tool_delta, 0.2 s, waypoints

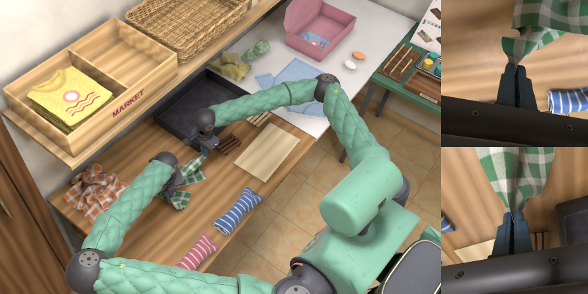R -10 1524 1130, 0 100 1, -74 -1 68, 2. L -142 1523 923, 1 100 0, 89 -1 46, 2. Base. Camera 2474, 3 80 61, 100 -4 0

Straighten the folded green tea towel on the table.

R497478465497500502499 L474471465500500532498 B500500500
